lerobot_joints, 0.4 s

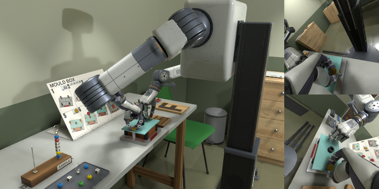R joints 25 50 -64 116 56 -46 -20, 363 -108 77, -1 0 -100, 29 96 0, 18, tips 15 29 124, 24 60 125, 6 65 126, -10 40 66, -22 39 60. L joints 48 32 -81 95 90 -69 -79, 364 46 76, 0 0 -100, 68 73 0, 15, tips 16 -32 124, 24 -65 126, 6 -59 125, -10 -40 64, -22 -39 58. Torso joints 858. Base. Camera -198 970 574, 46 -83 -30, -87 -49 1
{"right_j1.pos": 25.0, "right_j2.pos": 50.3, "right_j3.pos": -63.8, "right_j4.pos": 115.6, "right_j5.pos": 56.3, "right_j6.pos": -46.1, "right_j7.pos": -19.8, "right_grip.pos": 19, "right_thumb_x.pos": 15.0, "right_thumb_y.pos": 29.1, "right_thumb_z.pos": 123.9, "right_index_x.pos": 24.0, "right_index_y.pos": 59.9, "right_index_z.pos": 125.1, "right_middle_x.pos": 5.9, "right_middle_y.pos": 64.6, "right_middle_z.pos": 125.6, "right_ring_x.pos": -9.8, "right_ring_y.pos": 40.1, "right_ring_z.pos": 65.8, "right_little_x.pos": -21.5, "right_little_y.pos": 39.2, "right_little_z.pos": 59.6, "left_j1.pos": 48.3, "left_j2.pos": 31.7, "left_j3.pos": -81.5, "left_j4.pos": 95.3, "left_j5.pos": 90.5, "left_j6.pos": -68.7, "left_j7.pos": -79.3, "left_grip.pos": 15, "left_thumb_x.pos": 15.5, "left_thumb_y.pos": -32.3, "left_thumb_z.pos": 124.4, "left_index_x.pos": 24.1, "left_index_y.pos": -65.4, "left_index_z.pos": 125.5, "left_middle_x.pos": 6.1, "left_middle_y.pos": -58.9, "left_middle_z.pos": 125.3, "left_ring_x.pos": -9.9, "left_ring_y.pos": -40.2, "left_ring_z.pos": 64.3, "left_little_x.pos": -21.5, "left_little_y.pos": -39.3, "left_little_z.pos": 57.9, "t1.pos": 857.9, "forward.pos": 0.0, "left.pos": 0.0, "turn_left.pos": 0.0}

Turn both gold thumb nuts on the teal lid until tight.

{"right_j1.pos": 8.4, "right_j2.pos": 45.3, "right_j3.pos": -52.2, "right_j4.pos": 123.0, "right_j5.pos": 20.4, "right_j6.pos": -54.3, "right_j7.pos": 21.4, "right_grip.pos": 1, "right_thumb_x.pos": 17.4, "right_thumb_y.pos": 46.9, "right_thumb_z.pos": 118.6, "right_index_x.pos": 22.0, "right_index_y.pos": 52.0, "right_index_z.pos": 122.3, "right_middle_x.pos": 5.8, "right_middle_y.pos": 52.6, "right_middle_z.pos": 121.1, "right_ring_x.pos": -9.7, "right_ring_y.pos": 40.1, "right_ring_z.pos": 60.7, "right_little_x.pos": -20.3, "right_little_y.pos": 39.2, "right_little_z.pos": 55.8, "left_j1.pos": 48.3, "left_j2.pos": 31.7, "left_j3.pos": -81.5, "left_j4.pos": 95.3, "left_j5.pos": 90.5, "left_j6.pos": -68.8, "left_j7.pos": -79.2, "left_grip.pos": 0, "left_thumb_x.pos": 17.6, "left_thumb_y.pos": -58.1, "left_thumb_z.pos": 114.9, "left_index_x.pos": 22.1, "left_index_y.pos": -50.4, "left_index_z.pos": 121.2, "left_middle_x.pos": 5.3, "left_middle_y.pos": -47.3, "left_middle_z.pos": 119.7, "left_ring_x.pos": -9.8, "left_ring_y.pos": -40.1, "left_ring_z.pos": 60.0, "left_little_x.pos": -20.1, "left_little_y.pos": -39.8, "left_little_z.pos": 55.1, "t1.pos": 858.0, "forward.pos": 0.0, "left.pos": -0.2, "turn_left.pos": 0.0}
